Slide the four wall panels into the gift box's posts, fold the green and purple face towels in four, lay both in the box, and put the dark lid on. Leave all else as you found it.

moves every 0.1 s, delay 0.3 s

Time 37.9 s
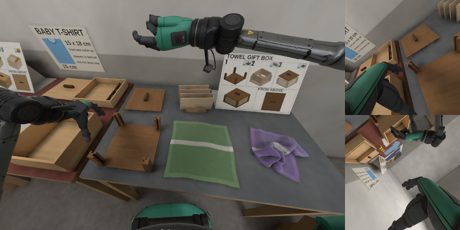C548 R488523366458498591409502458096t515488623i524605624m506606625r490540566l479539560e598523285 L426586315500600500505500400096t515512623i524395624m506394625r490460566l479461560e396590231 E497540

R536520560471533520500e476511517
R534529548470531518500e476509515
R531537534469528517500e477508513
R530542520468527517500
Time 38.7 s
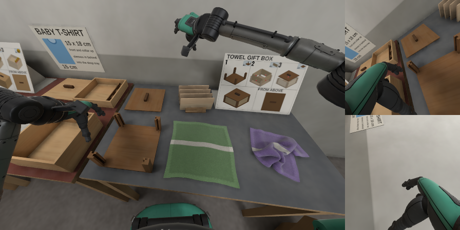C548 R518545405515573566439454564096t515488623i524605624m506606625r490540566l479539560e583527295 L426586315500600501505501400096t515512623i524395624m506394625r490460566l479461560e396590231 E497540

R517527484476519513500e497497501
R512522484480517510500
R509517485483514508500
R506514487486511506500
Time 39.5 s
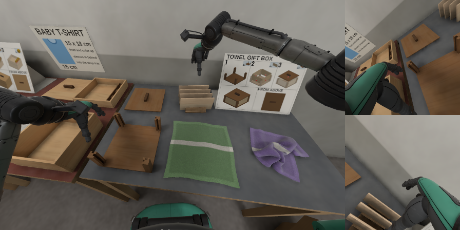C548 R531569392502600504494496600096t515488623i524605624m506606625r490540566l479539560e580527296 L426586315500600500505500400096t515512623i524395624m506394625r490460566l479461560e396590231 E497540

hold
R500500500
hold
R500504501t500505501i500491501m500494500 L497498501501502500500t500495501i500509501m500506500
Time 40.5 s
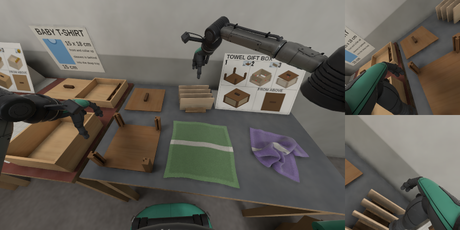C548 R532576394500600500497500600079t515499624i524590625m506595625r490540566l479539560e577530298 L422583316501600502496503400079t515501624i524410625m506405625r490460566l479461560e395589230 E497540

R501526510t500512500i500488500m500488500 L472481509504518498500t500488500i500511500m500512500
R500516505t500510500i500488500m501488500 L472481509504518498500t500490500i500505500m500511500
R500507501t500509500i500490500m501488500 L472481508505518498500t500493500i500504500m500505500
R500501500t500509500m500490500 L472481508505518498500t500498500m500504500
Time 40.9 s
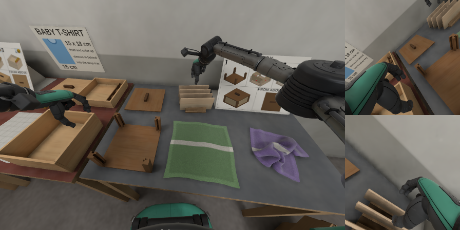C548 R533590400500600499497501600049t515514624i524576625m506580625r490540566l479539560e569537300 L411576320504600507471508405049t515486624i524424625m506420625r490460566l479461560e391585233 E497540

Rt500509500m500495500 L473481509504518498500t500501500i500501500m500501500
Rt500503500m500497500 L473481509504518499500t500495499i500504499m500504499r500500499l500500499
Ri500499500 L474483508504517499500t500498500i500501500m500501500r500499500
Rt500504499i499497499m500496499r500501499 L478488507504514499500t500495499i500502499m500502499e489480511
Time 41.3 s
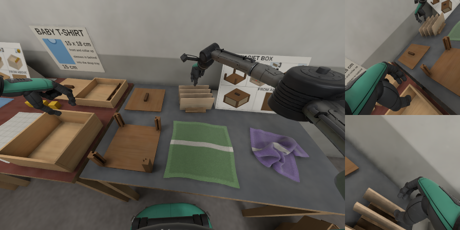C548 R533593401500600500497500600028t515524624i524565625m507567626r490540566l479539560e569538300 L401569323509599511451514414035t515478624i524429625m506428625r490460566l479461560e388581237 E497540

Rt500502500i500499500m500499500r500501500 L484496505502510499500t500501500i500498500m500499500r500500501e490484504
Rt500504499i500498499m500498499r500500499 L491502503501506499500e494491499
Rt500500501i500502500m500501500r500500501 Li500498501
hold
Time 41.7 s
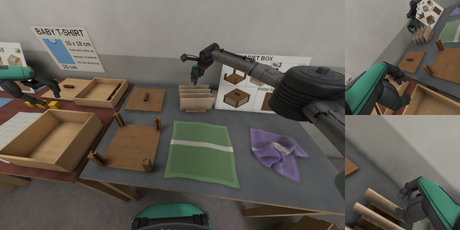C548 R533593401500600500497500600019t515529624i523562625m507563625r490540566l479539559e569538300 L390562327514598514431520430029t515475624i524432625m506431625r490459566l479461559e383571244 E497540

Ri500502501
hold
R501504499
R502511499t500500499r500500499
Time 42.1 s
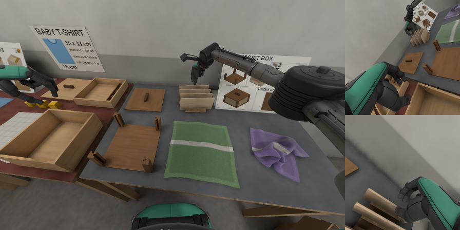C548 R533593401500600500497500600018t515530625i523563625m507563625r490540566l479539559e569538300 L389563328516598514429521433032t515477624i524429625m506430625r490460566l479461559e382570244 E497540

R503517499e501504500
R502519499
R501518500
R500518500
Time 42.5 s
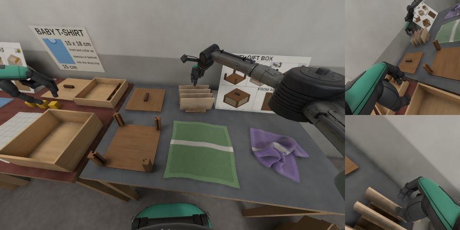C548 R533595401500600500497500600019t515530625i524564626m507564625r490540567l479539559e569539300 L389563328516598514429521433032t515477624i524429626m506430625r490460566l479461559e382570244 E497540

R500513500
R499507499
hold
hold
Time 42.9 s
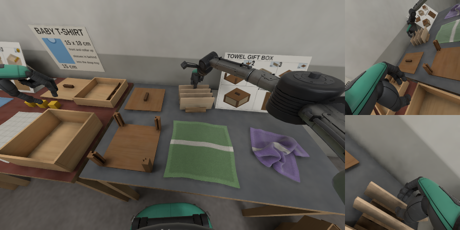C548 R534603401500600500497500600019t515530624i524564626m507564625r490540566l479539559e568542300 L389563327516598514429521433032t515477624i524429626m506430625r490460566l479461559e382570243 E497540

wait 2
Rt500503501i498498500m499497500
Rt500507500i498495499m499495498
Rt500508499m499495498
Rt501510498i499495499m499495498
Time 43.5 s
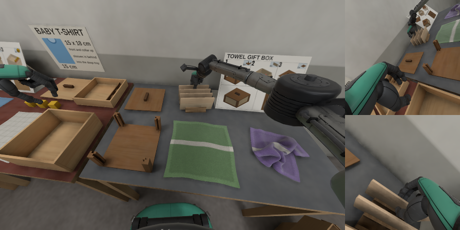C548 R533604401500600500497500600019t515530624i524564626m507564625r490540566l479539559e568542300 L389563327516598514429521433032t515477624i524429626m506430625r490460566l479461559e382570243 E497540

Rt502510497i500495498m499495497
Rt502509497i500495498m499495497
Rt502511496i500495498
Rt501511496i500495498m500495497
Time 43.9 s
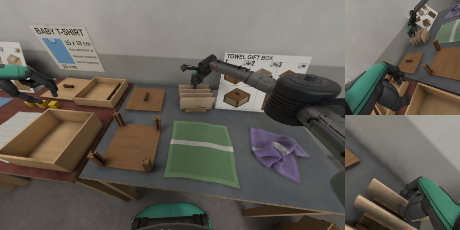C548 R533604401500600500497500600005t516538623i521559625m505558623r490540566l479539559e568542300 L389563327516598514429521433032t515477624i524429626m506430625r490460566l479461559e382570243 E497540

hold
Ri499495498
Rm500495498
hold
R501498500
R501489500
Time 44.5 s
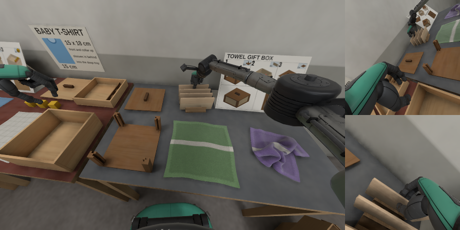C548 R533604401500600500496500600003t516540623i522557624m504557622r490540566l479539559e568542300 L389563327516598514429521433032t515477624i524429626m506430625r490460566l479461559e382570243 E497540

R499477499
R495463496
R490455491
R482451485500501500500e510474497
R475455478
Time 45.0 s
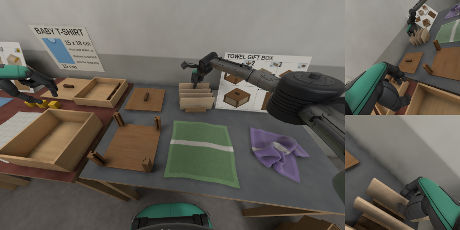C548 R533600401500600500496500600003t516540623i521557624m504557622r490540566l479539559e569540299 L389563327516598514429521433032t515477624i524429626m506430625r490460566l479461559e382570243 E497540

R467469471499501501500
R460485466
R456495463499502501500
R455499462e493492502
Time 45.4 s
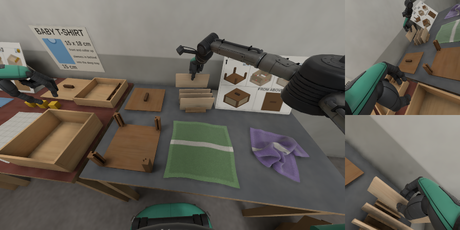C548 R525580394500600501498499600003t516540623i521558624m504557622r490540566l479539559e574530299 L389563328516598514429521433032t515477624i524429626m506430625r490460566l479461559e382570244 E497540

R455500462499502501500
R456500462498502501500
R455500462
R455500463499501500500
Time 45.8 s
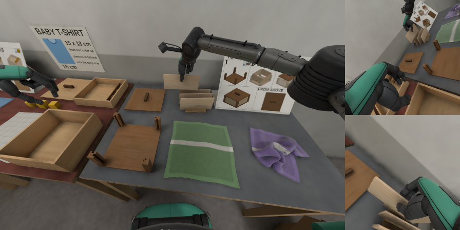C548 R509578381499600500500500600003t516540623i521558624m504557622r490540566l479539559e573528298 L389563328516598514429521433032t515477624i524429626m506430625r490460566l479461559e382570243 E497540

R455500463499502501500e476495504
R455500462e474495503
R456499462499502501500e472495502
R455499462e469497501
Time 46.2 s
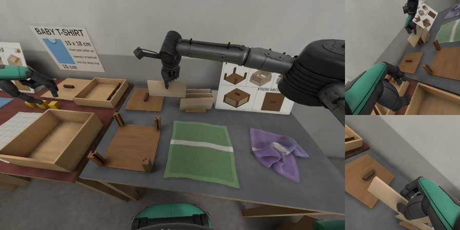C548 R489578364498600499502501600003t516540623i521558624m504557622r490540566l479539559e564526300 L389563328515598514429521433032t515477624i524429626m506430625r490460566l479461559e382570244 E497540

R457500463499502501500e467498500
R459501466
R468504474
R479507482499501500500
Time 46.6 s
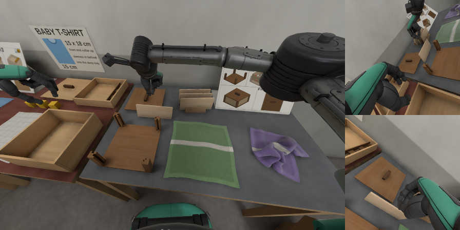C548 R470578349496600498505502600000t516545621i521556623m504553620r490540566l479539559e551525301 L389563328515598514429521433032t515477624i524429626m506430625r490460566l479461559e382570244 E497540

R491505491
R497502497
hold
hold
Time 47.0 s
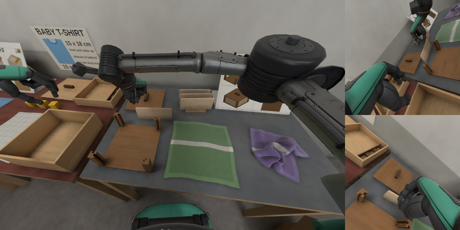C548 R458580339496600497507503600000t516545621i521556623m504553620r490540566l479539559e543526301 L389563328516598514429521433032t515477624i524429626m506430625r490460566l479461559e382570244 E497540

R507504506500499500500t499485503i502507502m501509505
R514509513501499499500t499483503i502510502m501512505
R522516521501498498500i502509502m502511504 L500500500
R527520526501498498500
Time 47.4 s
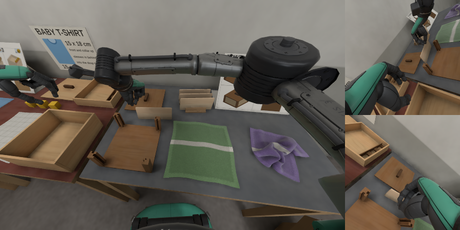C548 R458580339495600497507503600000t516545621i521556623m504553620r490540566l479539559e544527301 L389563328516598514429521433032t515477624i524429626m506430625r490460566l479461559e382570244 E497540

R530523530502498498500e520508502
R529522528502498498500e519506501
R521520520
R513517512501499499500
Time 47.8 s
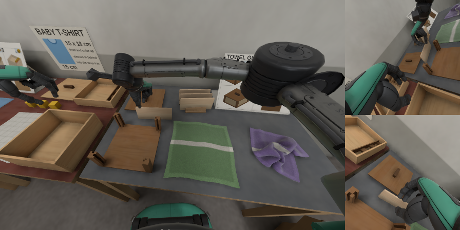C548 R466586347498600498504502600021t515529624i523565625m506565625r490540566l479539559e549529301 L389563328516598514429521433032t515477624i524429626m506430625r490460566l479461559e382570244 E497540

R505511505
hold
hold
hold
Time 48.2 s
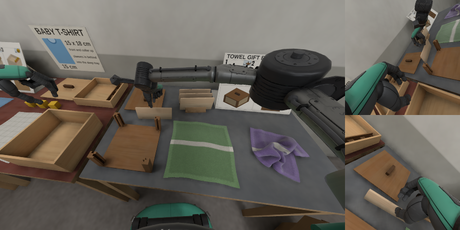C548 R475595356500600500502500600022t515528624i523565625m506565625r490540566l479539559e554532301 L389563328516598514429521433032t515477624i524429626m506430625r490460566l479461559e382570243 E497540

hold
hold
R500499499
hold
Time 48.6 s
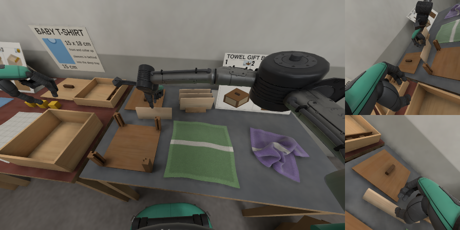C548 R475596356500600500502500600022t515528624i523565625m506565625r490540566l479539559e554532302 L389563328516598514429521433032t515477624i524429626m506430625r490460566l479461559e382570243 E497540

hold
hold
hold
hold
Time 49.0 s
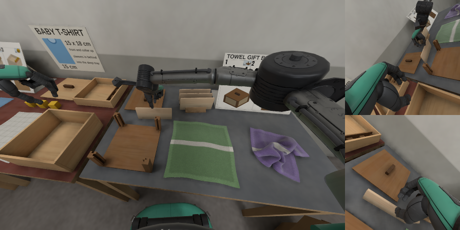C548 R475595356500600500502500600022t515528624i523565625m506565625r490540566l479539559e554532302 L389563328516598514429521433032t515477624i524429626m506430625r490460566l479461559e382570243 E497540

R501507498
R502514497
R502519497
R501519499
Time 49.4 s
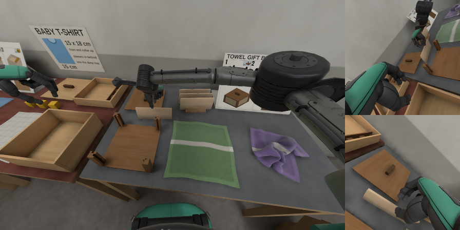C548 R475595356500600500502500600022t515528624i523565625m506565625r490540566l479539559e554532302 L389563328516598514429521433032t515477624i524429626m506430625r490460566l479461559e382570243 E497540

R500519499
R499516500
R500509500
hold
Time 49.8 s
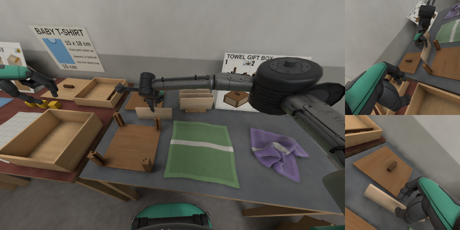C548 R476603355500600500502500600022t515528624i523565625m506565625r490540566l479539559e554537301 L389563328516598514429521433032t515477624i524429626m506430625r490460566l479461559e382570243 E497540

hold
R500500500
Re499497500
Rt500505500i499497500m499496499
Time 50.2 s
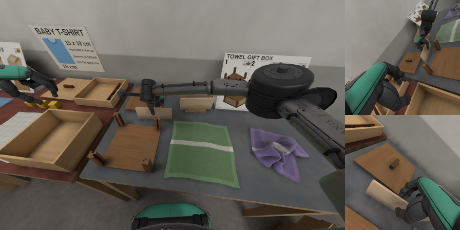C548 R476607355500600500502500600022t515528624i523565625m506565625r490540566l479539559e554538301 L389563328516598514429521433032t515477624i524429626m506430625r490460566l479461559e382570243 E497540

Rt500507499i498495498m499495498
Rt500507499m499495498
Rt501508499i499495499m499495498
Rt501507499i500495498m499495498
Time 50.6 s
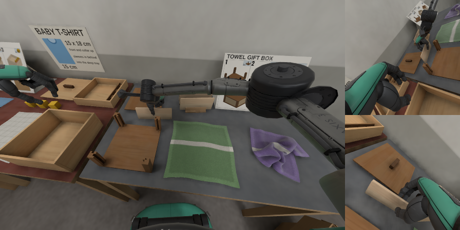C548 R476607355500600500502500600018t515531624i523564625m506563625r490540566l479539559e554538301 L389563328516598514429521433032t515477624i524429626m506430625r490460566l479461559e382570243 E497540

Rt501507499i500495498m499495498
Rt501508498i500495498m499495497
Rt501510497i500495498m500495497
Rt501511496
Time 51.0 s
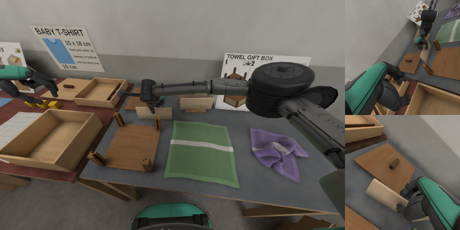C548 R476607355500600500502500600006t516538623i522558624m505558623r490540566l479539559e553538301 L389563328516598514429521433032t515477624i524429626m506430625r490460566l479461559e382570243 E497540

Ri499495498
hold
Rt500509497
hold
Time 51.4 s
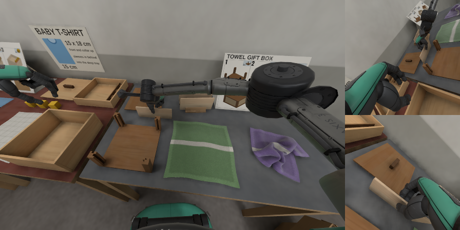C548 R476607355500600500502500600003t516539623i522557623m504556621r490540566l479539559e554538301 L389563328516598514429521433032t515477624i524429626m506430625r490460566l479461559e382570243 E497540

R500494500
R500483500
R498469498
R495457495e501478500
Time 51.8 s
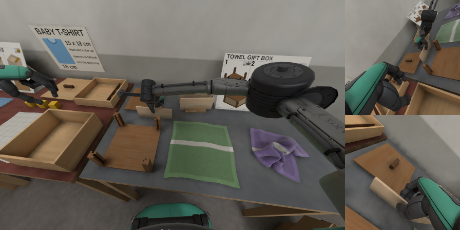C548 R476607355500600500502500600003t516539623i521558623m504556621r490540566l479539559e554538301 L389563328516598514429521433032t515477624i524429626m506430625r490460566l479461559e382570243 E497540

R490450490e498474499
R484448485499500500500e493475498
R476457478498501501500e485482498
R467474471498503503500e477490498
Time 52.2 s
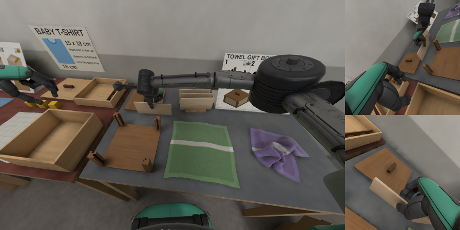C548 R474593354500600501502499600003t516539623i521558623m504556621r490540566l479539559e554530301 L389563328516598514429521433032t515477624i524429626m506430625r490460566l479461559e382570243 E497540

R467491470498503503500e475497498
R474503477498502502500
R485506487499502502500
R494504494
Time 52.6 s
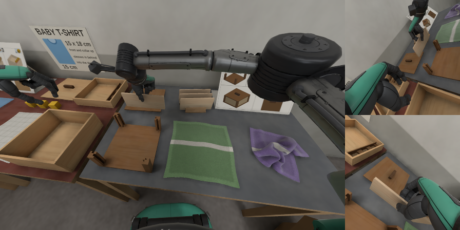C548 R463579344497600499505502600003t516539623i521558623m504556621r490540566l479539559e546525301 L389563328516598514429521433032t515477624i524429626m506430625r490460566l479461559e382570244 E497540

hold
hold
hold
R500502500497498500500
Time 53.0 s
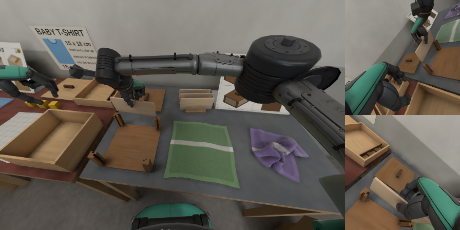C548 R458581339495600498507503600003t516539623i521558623m504556621r490540566l479539559e543526300 L389563328516598514429521433032t515477624i524429626m506430625r490460566l479461559e382570244 E497540

R500504501495496499500
R501505501494496499500
R500505500495497500500
R500503500497498500500
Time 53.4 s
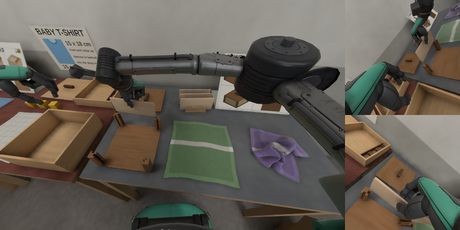C548 R458581339496600494504506600003t516539623i521558623m504556621r490540566l479539559e543527301 L389563328516598514429521433032t515477624i524429626m506430625r490460566l479461559e382570244 E497540

hold
hold
R501500499
R501501499500501500500
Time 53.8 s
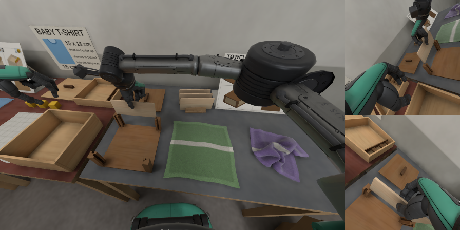C548 R458583339496599489501511599003t516539623i521558623m504556621r490540566l479539559e543528301 L389563328516598514429521433032t515477624i524429626m506430625r490460566l479461559e382570243 E497540

R501504500
R500507500
R500508500
R500508500
hold
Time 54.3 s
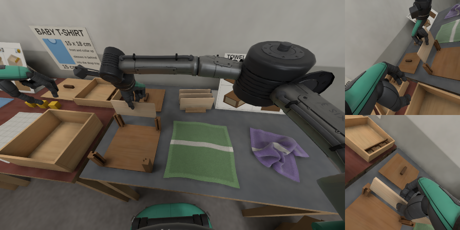C548 R458584339496599489502511599003t516539623i521558623m504556621r490540566l479539559e543529301 L389563328516598514429521433032t515477624i524429626m506430625r490460566l479461559e382570243 E497540

hold
hold
R500510499
R500522499500500501500
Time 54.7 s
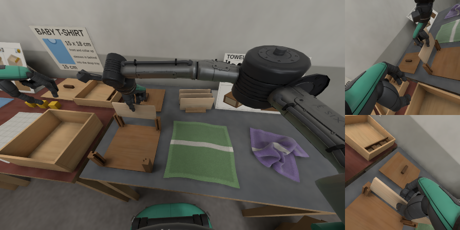C548 R458587339496599489502511599003t516539623i521558623m504556621r490540566l479539559e543530301 L389563328516598514429521433032t515477624i524429626m506430625r490460566l479461559e382570243 E497540

R500533499e498513501
R500537500e498514500
R500534500
R500526500
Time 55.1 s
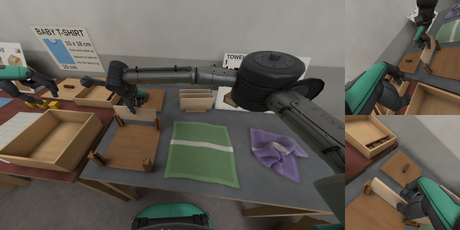C548 R458594339496599489502511599003t516539623i521558623m504556621r490540566l479539559e543533301 L389563328516598514429521433032t515477624i524429626m506430625r490460566l479461559e382570243 E497540

R500514500
hold
hold
hold
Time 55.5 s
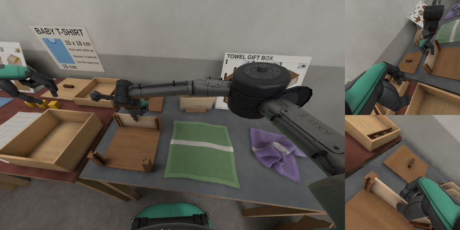C548 R458605339496599489502511599003t516539623i521557623m504556621r490540566l479539559e542538301 L389563328516598514429521433032t515477624i524429626m506430625r490460566l479461559e382570243 E497540

Rt500505498i500497499m500498499
Rt501500500i500500501m500499500
Rt500499500i500501500m500501500
Rt500499500i500502500m500502500
Rt500499500m500502500
hold
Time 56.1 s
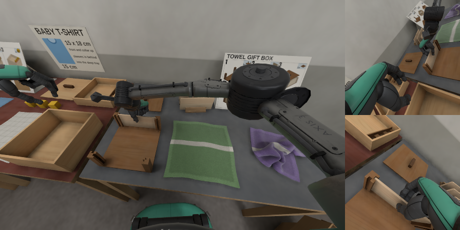C548 R458605339496599489502511599005t516537624i521558623m504556621r490540566l479539559e542538301 L389563328516598514429521433032t515477624i524429626m506430625r490460566l479461559e382570244 E497540

hold
Rt499495500i501502501m501502502
R501493500t499494501i501504502m501503503
R501483500i502503502m502504503
R505472503t499497500m501503502
R513465509501499500500t500498500m501503501e514481502
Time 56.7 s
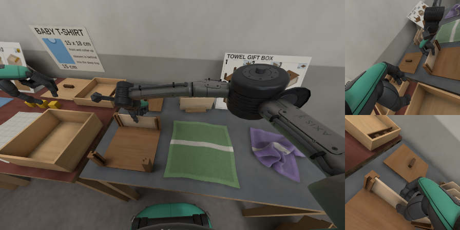C548 R458605339496599489502511599010t516535624i522560623m504559622r490540566l479539559e542538301 L389563328516598514429521433032t515477624i524429626m506430625r490460566l479461559e382570243 E497540

R526469517
R538482526501499499500i500501500
R546495531502499499500
R548499534e536498499
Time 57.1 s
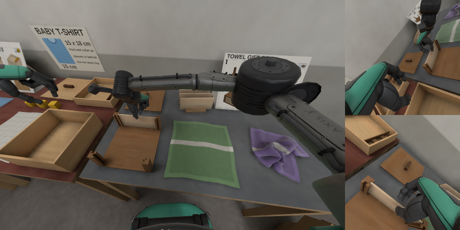C548 R462594341496599490501510599018t515530624i523563625m506563625r490540566l479539559e548532301 L389563328516598514429521433032t515477624i524429626m506430625r490460566l479461559e382570244 E497540

R548500533502500499500e534497497
R548499533502500499500e531498496
R547499533502499499500e529501495
R548499533502499499500e529501493
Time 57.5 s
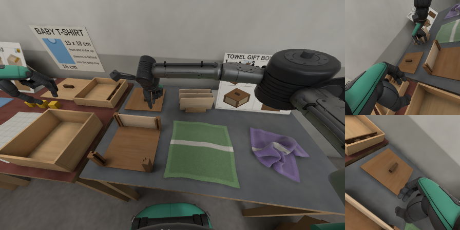C548 R477591352496600492500508600019t515530624i523564625m506564625r490540566l479539559e559531301 L389563328516598514429521433032t515477624i524429626m506430625r490460566l479461559e382570243 E497540

R548499533502499499500e524501494
R548499533503499499500e522502494
R547500532e519503494
R547499533502499500500e517503494
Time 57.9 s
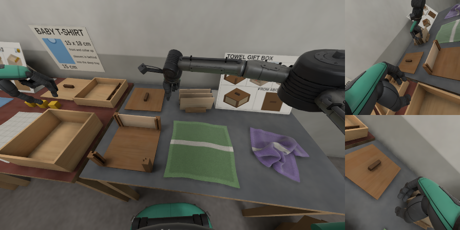C548 R499591367498600495499505600019t515530624i523564625m506564625r490540566l479539559e573531299 L389563328516598514429521433032t515477624i524429626m506430625r490460566l479461559e382570243 E497540

R546498533503499500500e513502495
R546499532
R539501526502500499500
R527508518
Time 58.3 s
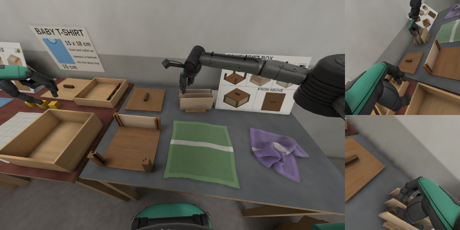C548 R516591379499600497498503600019t515530624i523564625m506564625r490540566l479539559e579532297 L389563328516598514429521433032t515477624i524429626m506430625r490460566l479461559e382570243 E497540

R514508510
R505504504501500500500
R501501501
L500499499
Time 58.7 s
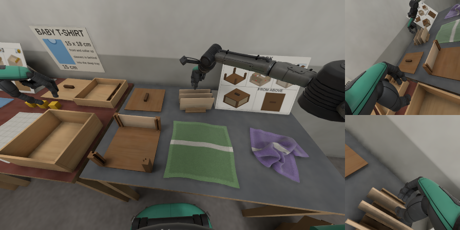C548 R533593390500600499497501600019t515530624i523564625m506564625r490540566l479539559e581535296 L389563328515598514429521433032t515477624i524429626m506430625r490460566l479461559e382570243 E497540

hold
R500503500
R500510500
R500517500
